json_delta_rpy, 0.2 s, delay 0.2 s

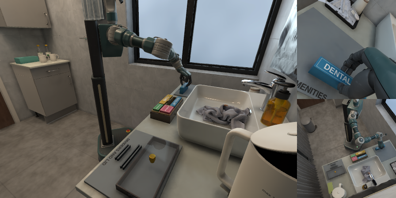R 554 -248 65, 0 0 -100, 71 -71 0, 24, tips 15 27 124, 24 66 125, 7 65 126, -10 38 59, -21 40 53. Base. Camera -28 -1190 426, 26 87 -42, 96 -28 0

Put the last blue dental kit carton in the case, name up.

{"arm": {"position": {"x": -13.9, "y": -15.5, "z": 28.4}, "grip": 0.09}}
